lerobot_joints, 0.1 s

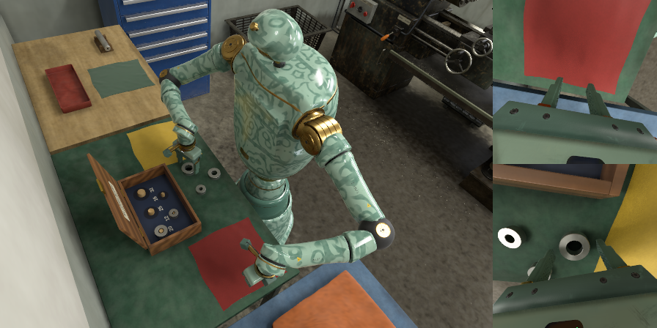R joints 58 36 -82 121 93 -112 98, 340 -119 33, -1 0 -100, 36 -93 0, 79. L joints 5 75 -11 111 109 -95 -39, 362 417 80, 0 -18 -98, -100 -1 0, 45. Torso joints 335. Base. Camera 672 665 1077, -40 -50 -77, -84 53 10
{"right_j1.pos": 58.3, "right_j2.pos": 35.9, "right_j3.pos": -82.2, "right_j4.pos": 120.6, "right_j5.pos": 92.7, "right_j6.pos": -112.5, "right_j7.pos": 97.7, "right_grip.pos": 71, "left_j1.pos": 4.6, "left_j2.pos": 75.3, "left_j3.pos": -10.9, "left_j4.pos": 111.3, "left_j5.pos": 109.5, "left_j6.pos": -94.8, "left_j7.pos": -38.7, "left_grip.pos": 41, "t1.pos": 334.6, "forward.pos": 0.0, "left.pos": 0.0, "turn_left.pos": 0.0}

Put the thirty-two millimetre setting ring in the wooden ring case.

{"right_j1.pos": 55.8, "right_j2.pos": 35.7, "right_j3.pos": -82.3, "right_j4.pos": 119.4, "right_j5.pos": 88.8, "right_j6.pos": -110.9, "right_j7.pos": 95.7, "right_grip.pos": 71, "left_j1.pos": 4.6, "left_j2.pos": 75.2, "left_j3.pos": -10.9, "left_j4.pos": 111.2, "left_j5.pos": 109.5, "left_j6.pos": -94.9, "left_j7.pos": -38.7, "left_grip.pos": 41, "t1.pos": 334.7, "forward.pos": 0.2, "left.pos": -0.1, "turn_left.pos": 0.0}
